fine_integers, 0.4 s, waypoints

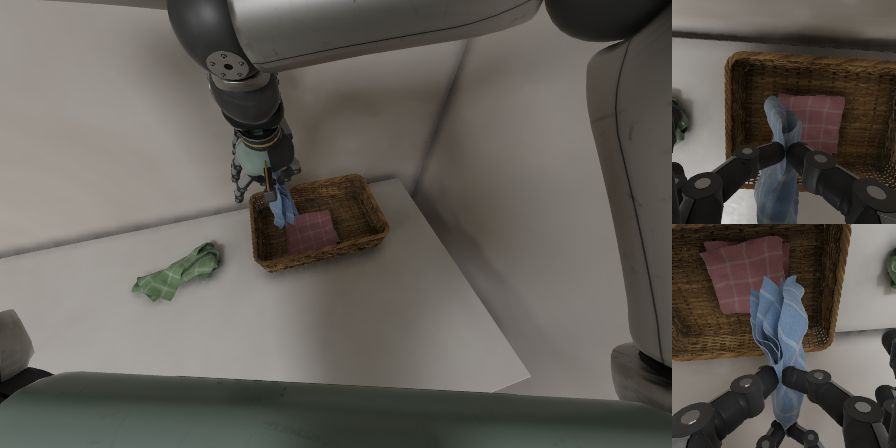R 496 148 282, 36 12 -93, -32 95 0, 0, tips 0 -13 144, 23 77 145, 0 5 144, -23 78 145. L 594 177 283, 12 4 -99, 31 -95 0, 0, tips 0 11 143, 23 -80 145, 0 -7 144, -23 -84 143. Base. Camera 130 5 613, 61 3 -79, 4 -100 0
49633,14784,28160,-4431,27230,906,6,0,-1262,14401,2303,7746,14542,0,515,14425,-2303,7773,14535,59410,17685,28346,-30776,-4850,-1956,0,0,1090,14334,2303,-8002,14460,0,-665,14441,-2303,-8405,14307,0,0,0

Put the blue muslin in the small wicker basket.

48688,16981,17159,-4523,28074,952,0,0,-416,14044,2303,7712,14557,0,-572,13918,-2303,7793,14490,58459,19865,17138,-30785,-4829,-680,73,0,451,14056,2303,-8051,14415,0,354,13980,-2303,-8871,13983,-17,-3,-1
